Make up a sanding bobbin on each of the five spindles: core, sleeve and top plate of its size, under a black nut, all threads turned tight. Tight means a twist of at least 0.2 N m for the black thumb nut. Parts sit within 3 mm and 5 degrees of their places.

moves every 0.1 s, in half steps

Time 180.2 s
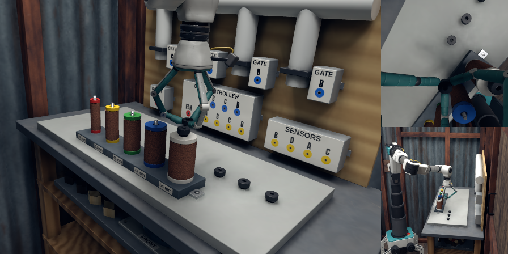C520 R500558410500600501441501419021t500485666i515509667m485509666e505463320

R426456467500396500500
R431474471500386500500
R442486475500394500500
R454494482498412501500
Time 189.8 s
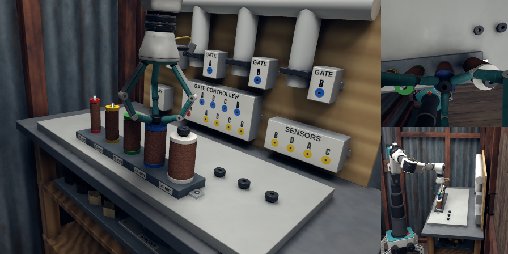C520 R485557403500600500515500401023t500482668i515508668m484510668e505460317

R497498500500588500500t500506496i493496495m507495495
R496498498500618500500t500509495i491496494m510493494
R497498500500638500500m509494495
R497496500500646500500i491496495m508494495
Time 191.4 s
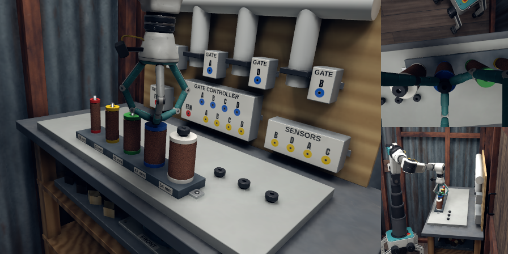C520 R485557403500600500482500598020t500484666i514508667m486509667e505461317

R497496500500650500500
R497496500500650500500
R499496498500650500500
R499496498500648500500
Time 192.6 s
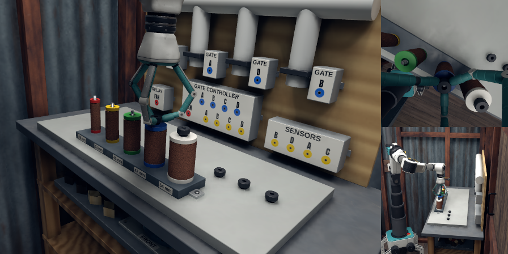C520 R485557403499600500570500429020t500484667i514508667m485508667e505460317

hold
hold
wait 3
Rt500507497i490496495m509493494
R496496498500494500500t500502499i496499498m503498498
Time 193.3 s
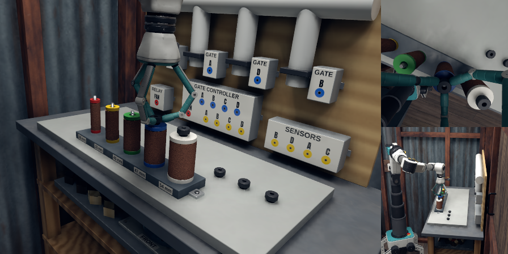C520 R485557403500600500567500426020t500484667i514508667m485508667e505460317

R496496498500476500500t500499500i501500500m500500501
R496496498500450500500t500499500i501500500m499501500
R496498498500414500500t500498500i501501500m499501500
R497498500500382500500t500498500i502501500m498501500
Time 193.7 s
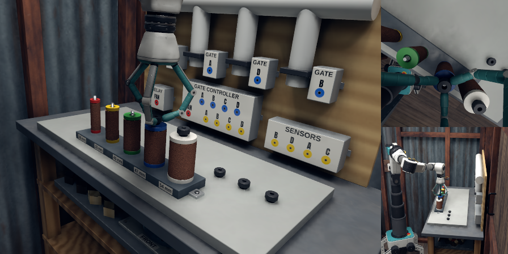C520 R485557403500600500583500444024t500482667i515509667m484509667e505460317

R497498500500362500500t500496500i505502500m496502500
R497498500500354500500t500496500m497502500
R497498500500352500500
R497498500500350500500t500499500
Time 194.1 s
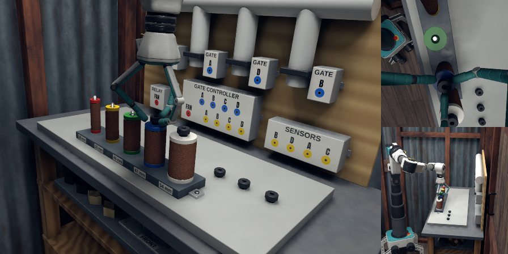C520 R485557403500600500598501521033t500477667i520511667m480511667e505460317

R497496500500350500500
R497496500500350500500
R497498500500350500500
R496498498500350500500
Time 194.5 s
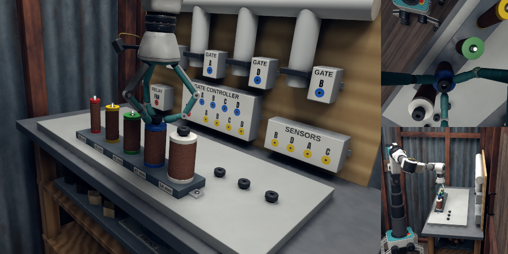C520 R485557403500600499548501588033t500477667i520511667m480511667e505460317

R499498498500350500500
R497496500500350500500
R497496500502350499500
R497498500502350499500
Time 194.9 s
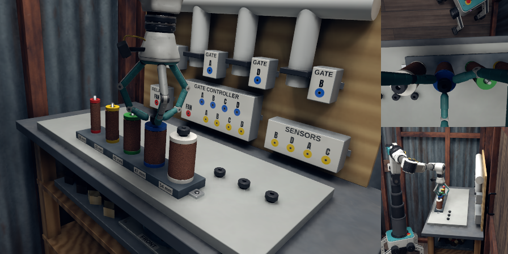C520 R485557403500600500465500594033t500477667i520511667m480511667e505460317

R496498498500350500500
R496498498500350500500
R496498498500350500500
R497498500500350500500
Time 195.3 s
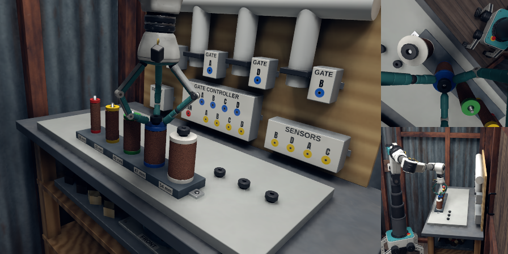C520 R485557403500600500410500544033t500477667i520511667m480511667e505460317

R497496500502350499500
R497496500502350499500
R499498498502350499500
R498498497499350498500
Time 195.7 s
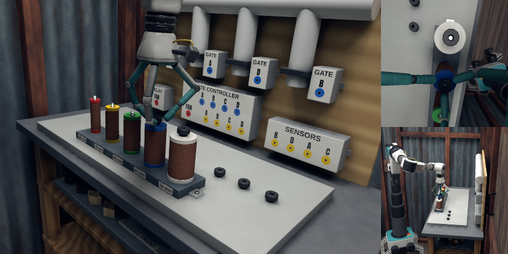C520 R485557403500600501413500451033t500477667i520511667m480511667e505459317

R496498498499350498500
R497498500500350500500
R497498500500350500500
R497496500500358500500
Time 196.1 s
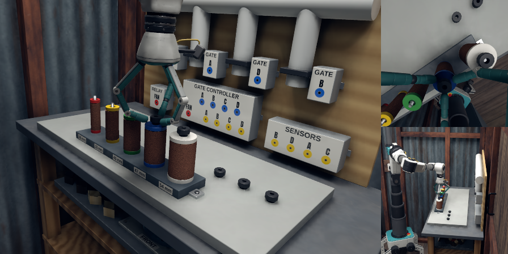C520 R485557403500600500480500402033t500477667i520511667m480511667e505459317

R497496500502398499500
hold
hold
R496498498500496500500
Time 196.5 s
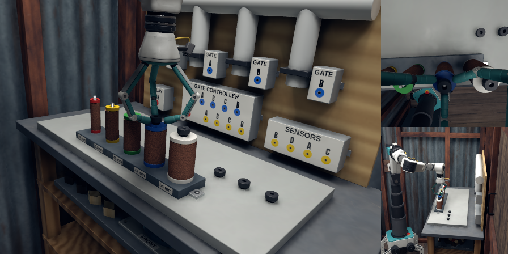C520 R485557403500600501524501403033t500477667i520511667m480511667e505459317

hold
hold
hold
Rt500505500i496498500m504498500
R496498498500502500500
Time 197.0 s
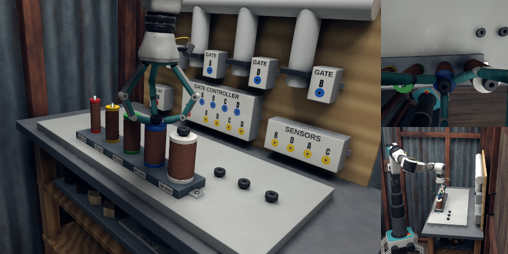C520 R485557403500600500524500403032t500478667i519511667m481511667e505459317

R496498498500506500500t500505500i496498500m504498500
R496498498500512500500t500505500i496498500m504497500
R497498500500530500500t500500501i496497500m504497500
R497498500500552500500t500501500i499499500m501499500
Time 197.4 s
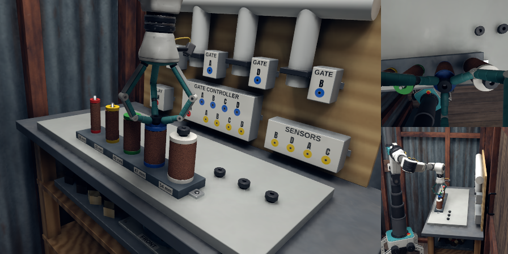C520 R485557403500600500518500402022t500483668i516509668m485509668e505459317

R499498498500588500500t500505497i495497497m505497497
R497498500500618500500t500510493i489495493m510494493
R497498500500638500500t500512493i486493492m513492492
R497498500500646500500
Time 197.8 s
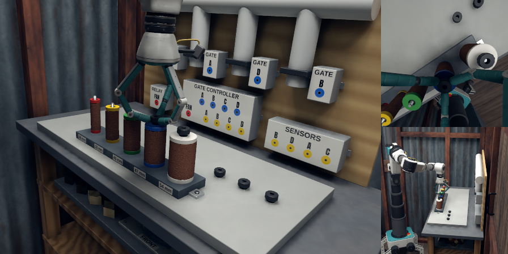C520 R485557403500600500461500408020t500484666i515508667m486509667e505459317

R496496498500648500500t500510495i488493493m512492493
R496496498500648500500
R496496498500648500500
R496496498500650500500
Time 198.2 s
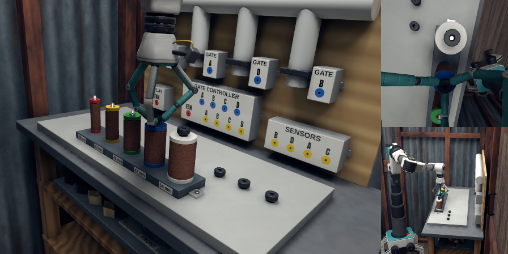C520 R485557403500600500405500469020t500484666i514508667m486509667e505459317

R496496498500650500500
R496496498500650500500
R496496498500648500500
R496496498500648500500
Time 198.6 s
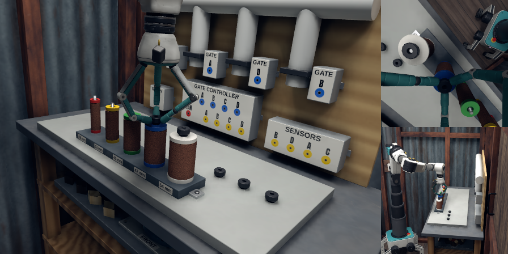C520 R485557403500600500414500551020t500484666i514508667m486509667e505459317

R497496500500650500500
R497496500500650500500
R497496500500650500500
R497496500500648500500
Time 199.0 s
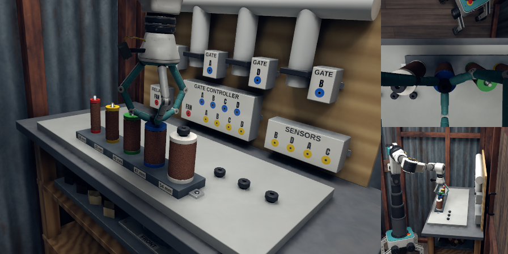C520 R485557403500600500482500598020t500484666i514508667m486509667e505460317

R497496500500648500500
R497496500500650500500
R497496500500650500500
R497496500500650500500
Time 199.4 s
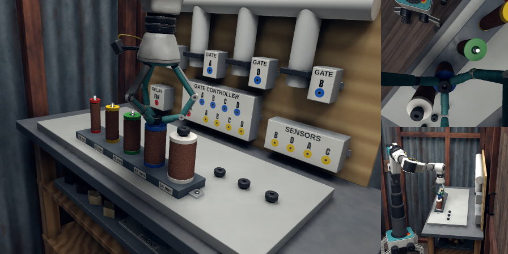C520 R485557403500600500554500584020t500484666i514508667m486509667e505459317

R497496500500648500500
R497496500500648500500
R497496500500650500500
R497496500500650500500
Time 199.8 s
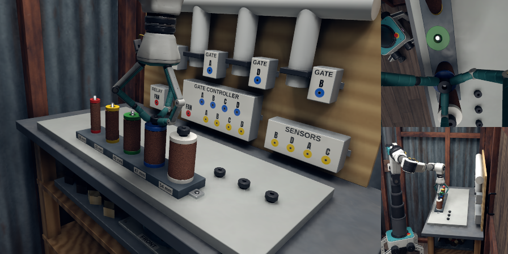C520 R485558403499600500600501504020t500484666i514508667m486509667e505459317

R497496500500650500500i487494493m511491493
R497496500500642500500
R497496500500602500500
hold
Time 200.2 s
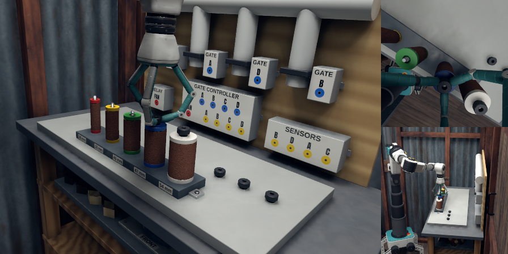C520 R485558403499600500573501432020t500484666i514509667m486508667e505459317

hold
R496496498500504500500
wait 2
Rt500505498i494496497m507496497
R496496498500496500500t500500501i499500500m500500501
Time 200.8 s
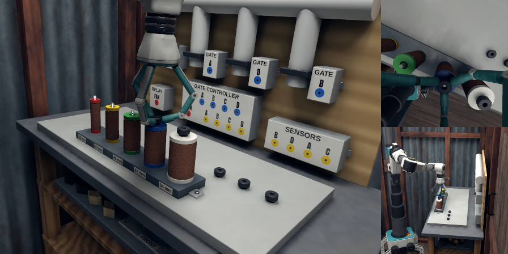C520 R485558403499600500567501426020t500484666i514509667m486508667e505459317

R496496498500478500500t500499500i501500500m499500500
R497498500500452500500t500499499i501501500m499501500
R497498500500418500500t500498499i501501499m498501499
R497498500502388499500t500498499i502501499
